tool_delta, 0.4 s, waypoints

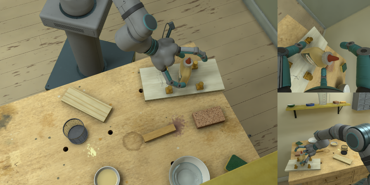R 215 875 505, 81 59 -3, 26 -40 -88, 128, tips 0 -75 179, 61 35 179, -66 38 179. Camera 1003, 2 91 41, 100 -2 0

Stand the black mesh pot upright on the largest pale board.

R499516447493496506501t500501501i503502500m501500501
